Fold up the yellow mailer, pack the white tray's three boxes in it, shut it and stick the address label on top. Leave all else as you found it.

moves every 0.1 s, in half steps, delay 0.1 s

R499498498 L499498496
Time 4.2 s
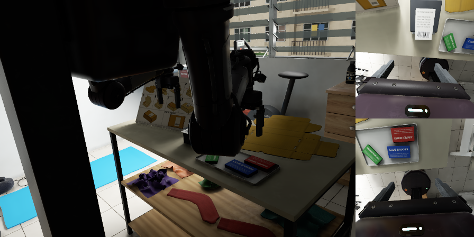C519 R545581449500600500565500424110e515545366 L484579534500600500565500424110e440543458

R500498498
R504498501503498497500
R511500507506498493500
R515500514509496490500
R521498522512492486500 L500498498
R526496529515490483500
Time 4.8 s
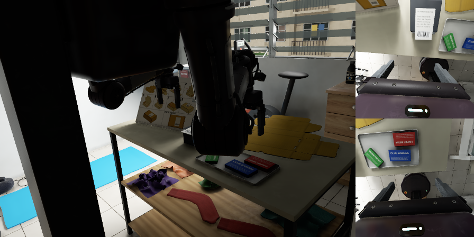C519 R547581451505600504567500425110e516545365 L484579533500600500565500424110e440543458

R529494534517488482500
R529492540520486478500
R528490546522482477500
R526488552526478478500
R519486554528476478500e542492490
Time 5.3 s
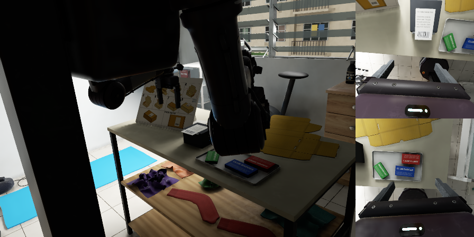C519 R555579463522595522576498435110e524544363 L484579534500600500565500424110e440543458

R513486555530472479500e553488487
R503486554530468481500e549486486
R494488550531466485500e547484485
R483492543530462489500e550480482
R471498532526458494500e552478480
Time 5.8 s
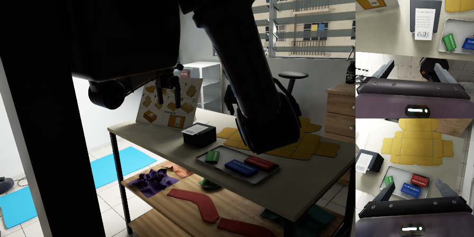C519 R557576479528580554590497457110e537540359 L484579534500600500565500424110e440543458

R463504517523456500500e552474480
R454512501519454505500e553470476
R451520483516454510500e553468476
R450526463511454515500e552466474
R451528442503456521500e550462473
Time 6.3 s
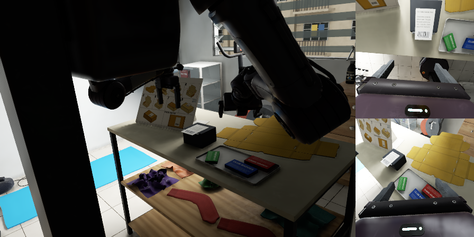C519 R547579482500566575600503498110e551533352 L484579534500600500565500424110e440543458

R456528423498458526500e548458473
R462526406494462532500e544456472
R470520391489466536500e540456471
R478512383484470539500e538456472
R486502377479474542500e534454473
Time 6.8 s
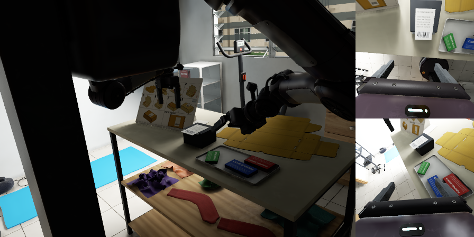C519 R536586461456562565590529534110e564522343 L484579534500600500565500424110e440543458

R493490374477480544500e530454472
R498478378477486544500e524456471
R505468382476492546500e520458470
R509460389474496545500e519458474
R513452400475498543500e514462477
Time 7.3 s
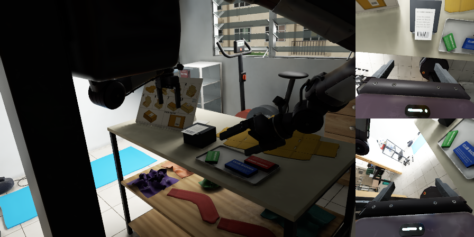C519 R535583427424547544563569536110e571509333 L484579533500600500565500424110e440543458

R518446412477502544500e510466478
R520444422479506542500e508468477
R522442431480508538500e507470479
R521444441481508534500e504472483
R522448454483510533500e503476486
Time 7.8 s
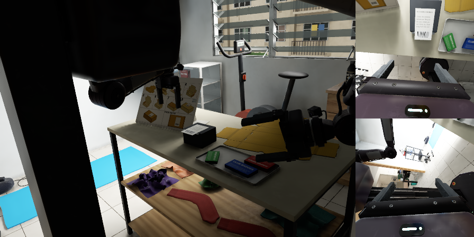C519 R540568404411523539531594516110e574499324 L484579533500600500565500424110e440543458

R520452462486510530500e503480488
R519458468490510524500e501486488
R517464475493508521500e501486494
R513470483494508517500
R509478488495506513500
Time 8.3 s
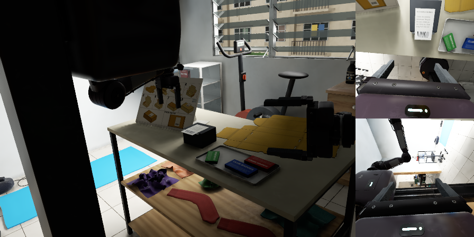C519 R547556394411505546507600503110e574493319 L484579533500600500565500424110e440543458

R504486491498504508500
R501492496499502504500
hold
hold
hold
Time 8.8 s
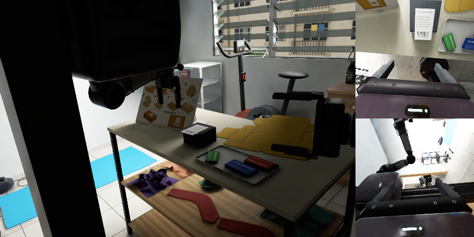C519 R549553392413500549500600499110e573492318 L484579533500600500565500424110e440543458

hold
R494498500
R492496500
hold
hold
hold
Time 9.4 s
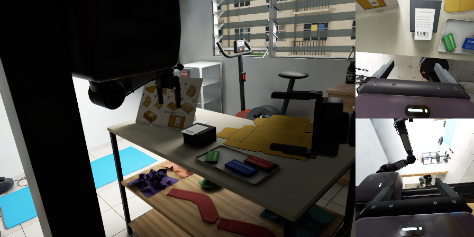C519 R548553392413500549500600500110e573492317 L484579533500600500565500424110e440543458

hold
L500498500502502500500
L503492505504506501500
L507484512510510502500
L514476520516516504500
L520468526519524505500
L528460528523530506500e498494516
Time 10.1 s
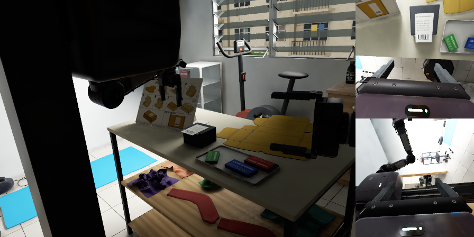C519 R548553392413500549500600500110e573492317 L486576536498600507559507419110e439542460

L538454528529536507500e498494516
L549446527533542508500e494490523
L559442519535548509500e493488527
L569438511537552509500e491486529
L581436500539558510500e490484532
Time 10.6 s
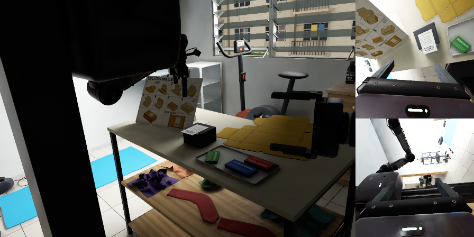C519 R548553392413500549500600500110e573492317 L501561543499592539519539410110e436539467

L590434488542560506500e487482536
L598436471541562502500e486478540
L602442449536562495500e483472543
L599454426530562489500e479464550
L588472405520562486500e476456556
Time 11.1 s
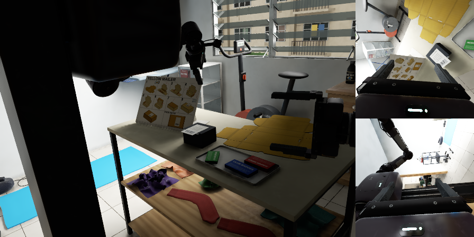C519 R548553392413500549500600500110e573492317 L525545537523574563474567431110e432534476

L565496391505560487500e473448559
L535516395490554491500e470438561
L503524422476542496500e471430557
L479520453468530498500e468424552
L463514474465518501500e470424546
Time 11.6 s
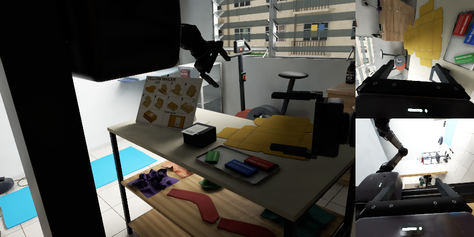C519 R548553392413500549500600500110e573492317 L540545511559569543451572451110e423518492

L450510487461508507500e472426538
L437506495460502511500e470428528
L426504498459496514500e466432520
L420500498459490516500e467436514
L416496499458484518500e467442508
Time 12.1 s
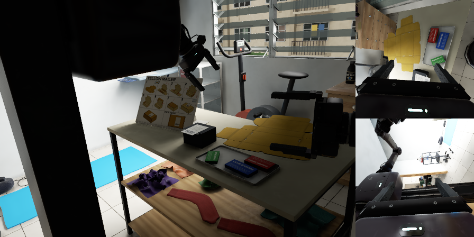C519 R548553392413500549500600500110e573492317 L525549507555583511442547433110e413498501

L416492497460480519500e468448502
L419488496465480518500e469454498
L425486494467480516500e472466495
L434484494469480515500e477472494
L444482494474482512500e483474496
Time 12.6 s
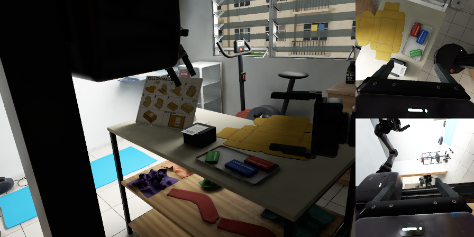C519 R548553392413500549500600500110e573492317 L503547506540591488452510413110e402483501

L452484492479484511500e483478494
L461488492483486510500
L473490493488490507500
L485494494491494502500
L492498498496498501500
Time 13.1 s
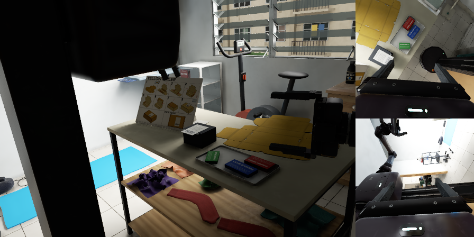C519 R548553392413500549500600500110e573492317 L491544505534591476465488407110e397477499

L496498499
L499498498
hold
hold
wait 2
L497498497
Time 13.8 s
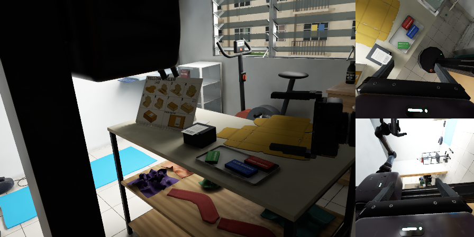C519 R548553392413500549500600500110e573492317 L490543504534591474466486407110e397477499

hold
hold
hold
B500502499
B499508496
B498515491
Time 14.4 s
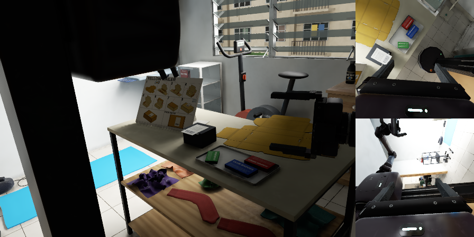C519 R548553392413500549500600500110e573492317 L490543504534591474466486407110e396477499

B497522487
B497528484
B496534480
R495498503 B495540477
B495545474
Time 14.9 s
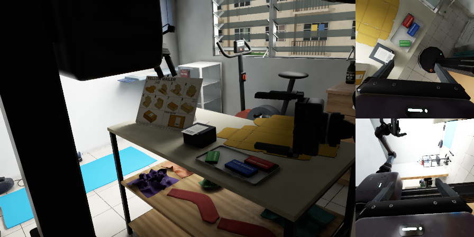C519 R539553396416500554500600500110e559492320 L487543511532591473461486409110e393477511

B495549471
B495553469
B494557467
L496500501 B494560465
B494561464
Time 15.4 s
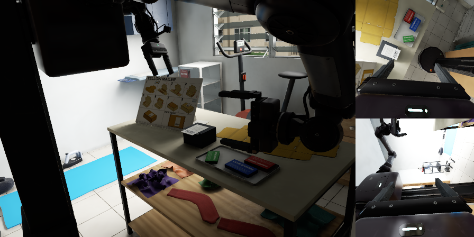C519 R520553407423500563500600500110e532492329 L482543527529591469451486414110e389477538

B494562464
B493563463
B493563463
B494561465
B494559466
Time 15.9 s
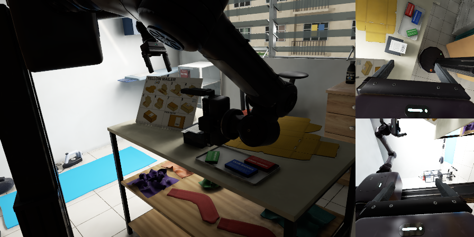C519 R499553423432500574500600500110e499492344 L478543548524591465439486422110e387477571

B494557467
B494554468
B495549471
B495544474
B496539477
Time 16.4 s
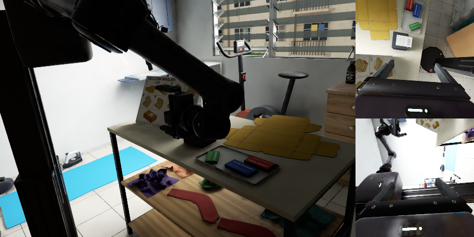C519 R482552440442500582500600500110e473492361 L477543567520590462430486430110e390477601

B496534480
B497528484
B497522487
B498515491
B499508495
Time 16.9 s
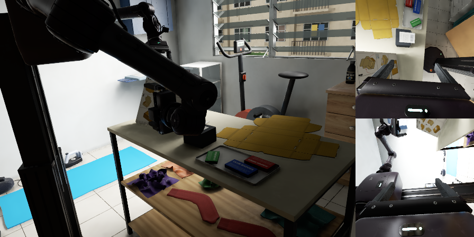C519 R473553451448500586499600500110e457492374 L477543578517590461425486436110e393477619

B499503498
B497503497
B493508494
B488514490
B484518487
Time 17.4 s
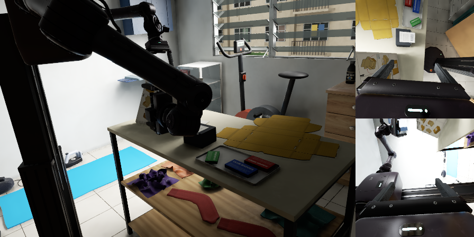C519 R471553451450500586499600500110e454492375 L478543577516591461424486437110e393477621

B481523484
B477527481
B474531478
B471534475
B468538472
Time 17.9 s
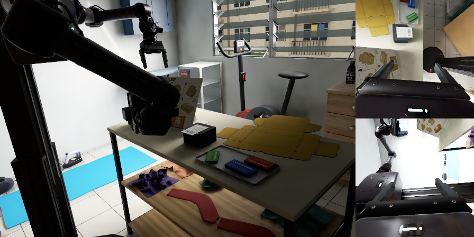C519 R454553458456500590499600500110e433492382 L469543583514591460420486442110e388477631

B466541469
B463545467
B461547466
B459550465
B458552463
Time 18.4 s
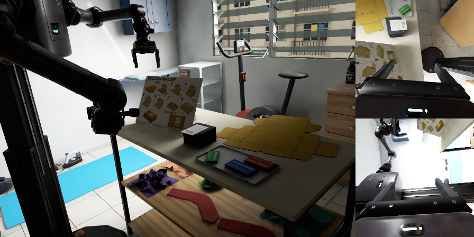C519 R427553470467500594499600500110e397492397 L457543593509591459413486452110e383477650

B456553461
B456554461
B455555460
B455555460
B455555460
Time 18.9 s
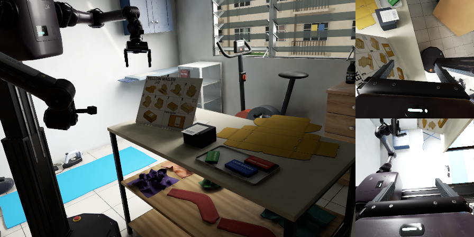C519 R396553490481500598499600500110e355492423 L444543607502591458407486466110e379477675

B455555461
B456554461
B457552462
B459550463
B460549465
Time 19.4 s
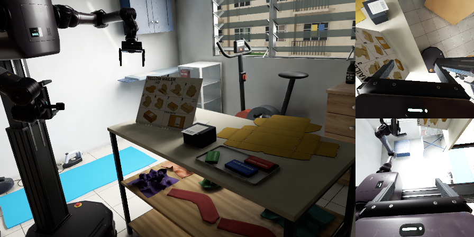C519 R367553516496500600499600500110e317492455 L432543624496591458403486480110e379477701

B462546467
B464543469
B467539471
B470536473
B473532476
